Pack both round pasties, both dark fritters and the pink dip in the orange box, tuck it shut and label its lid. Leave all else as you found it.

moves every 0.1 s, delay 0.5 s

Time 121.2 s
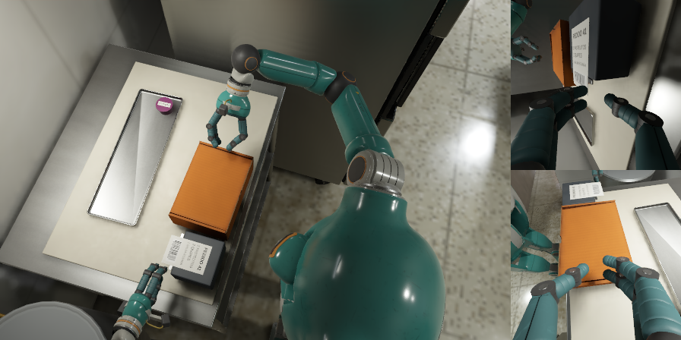C567 R482756376474574438408500539019t500481646i512518647m488518647e563749415 L441773290525553581485585449024t500521645i512480646m488480647e466739179

L505500516
L505500514e494498508
L503500509
hold
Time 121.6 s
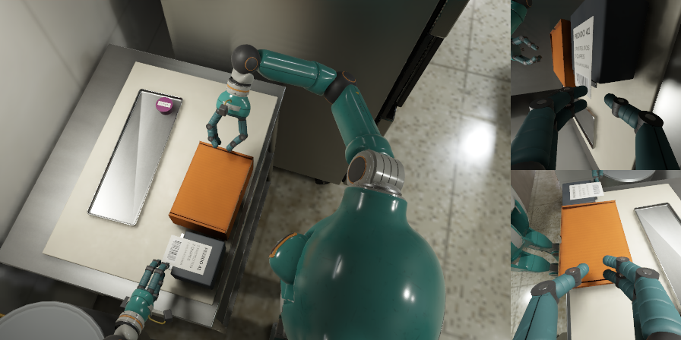C567 R482756375474574438408500539019t500481646i512518647m488518647e563749415 L443773294525553581485585449024t500521645i512480646m488480647e465740181

hold
Lt500496500i500503501m500505500
Lt500495500i500504501m500506500
Lt500495500i500504500m500506500
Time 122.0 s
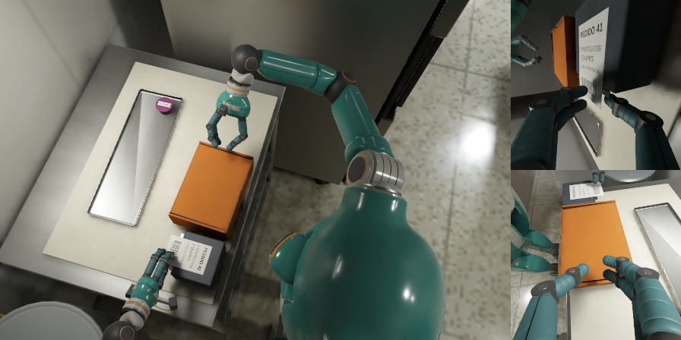C567 R482756375474574438408500539019t500481646i512518647m488518647e563749415 L445774300525553581485585449024t500521645i512480646m488480647e463740185

Lt500495500i500506500m500506500
Lt500495500i500506500m500506500
Lt500495500i500505500m500506500
Lt500495500i500506500m500506500
Lt500495500i500506500m500506500
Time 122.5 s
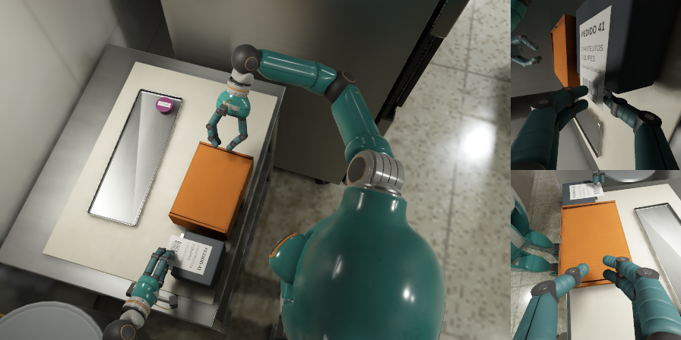C567 R482756375474574438408500539019t500481646i512518647m488518647e563749415 L445773300525553581485585449019t500518645i512482647m488483647e462740186

Lt500495500i500506500
Lt500499499i500502499m500503498
Lt500496498i500503498m500505497
hold
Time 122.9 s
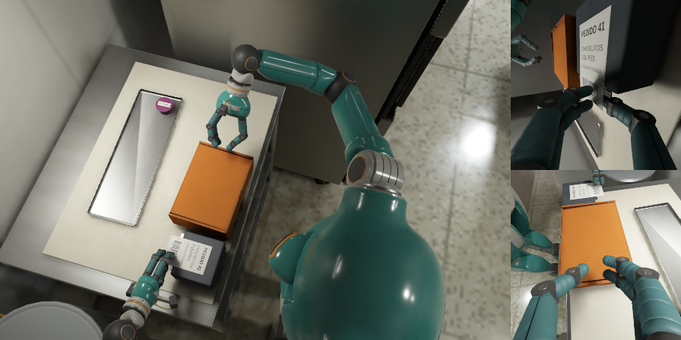C567 R482756375474574438408500539019t500481646i512518647m488518647e563749415 L445773300525553581485585449006t500512645i512488647m488490647e462740186

Lt500495498i500505498m500506498
L500499499
L501492499
L502484499
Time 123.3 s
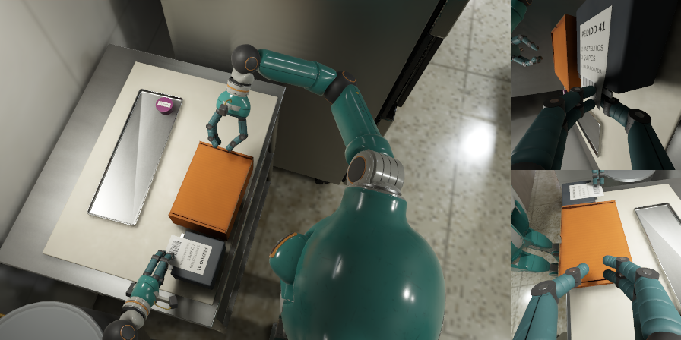C567 R482756375474574438408500539019t500481646i512518647m488518647e563749415 L445773300525553581485585450000t500509646i512492648m488492648e462740186

R500499500 L503478499i500503499
L503475500
L504474501
L504474505500500499500
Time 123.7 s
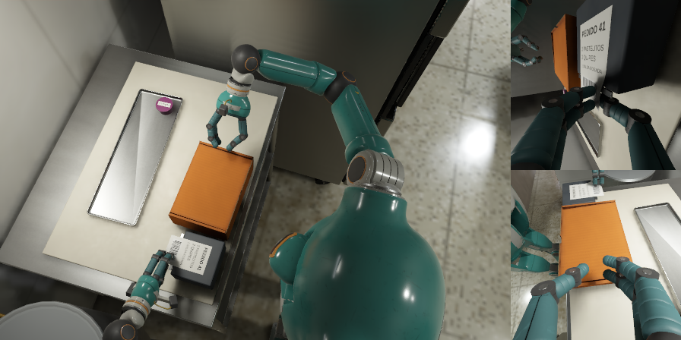C567 R482756376474574438408500539019t500481646i512518647m488518647e563749415 L445773301525553581485585450000t500508645i512492647m488493647e462740186

L507478518500500496500e491489513
L510483533500500494500
L511491544500500493500
L512498550500500493500
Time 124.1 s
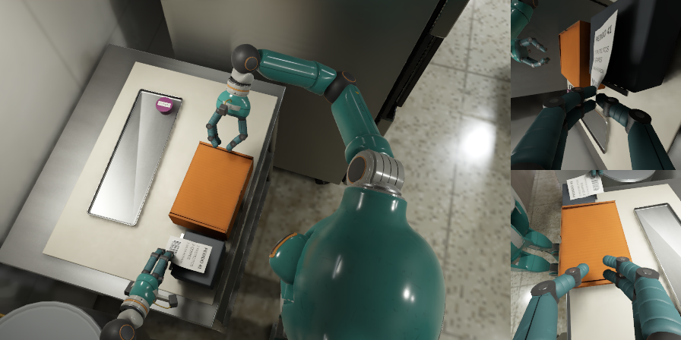C567 R482756375474574438408500539019t500481646i512518647m488518647e562749415 L446765300525553581485585449000t500508645i512494646m488494647e462736185

L513500552e485501545
L514499552501501501500e487495545
L515499551500502506500
L514500548500501508500
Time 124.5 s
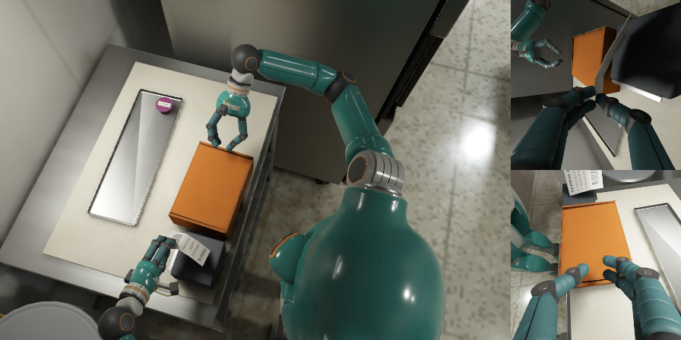C567 R482756375474574438408500539019t500481646i512518647m488518647e563749415 L449755308528552581489585449000t500508645i512494646m488494647e458731191

L511499538500501507500
L508499526500501505500
L504499513
hold
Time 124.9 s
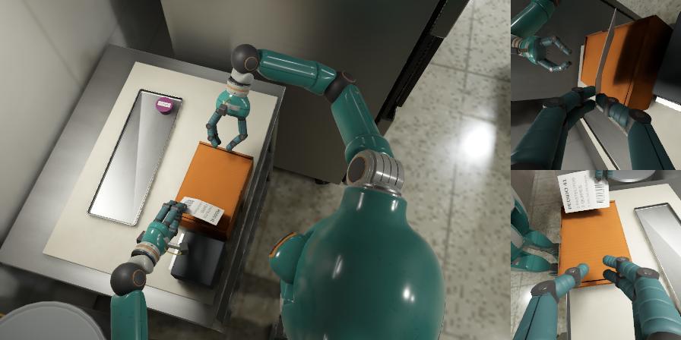C567 R482756376474574438408500539019t500481646i512518647m488518647e562749415 L455754331531550581493586450000t500508645i512494646m488494647e451732210

hold
hold
R499500487502500502500 L500504500
R498500474503500504500 L500508500
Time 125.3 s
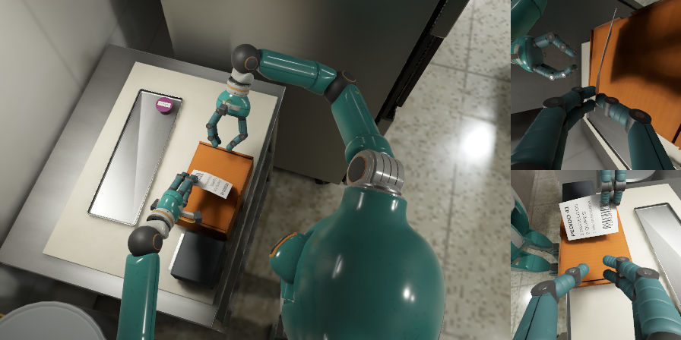C567 R482756376474574438408500539019t500481646i512518647m488518647e562749415 L460754348528553580484585450000t500508645i512494646m488494647e449729227

R497500469504500504500 L500509500
R497500468504500504500 L500509500
R496501465505501506500 L500511500e500503499
R496501464507501508500 L500512500
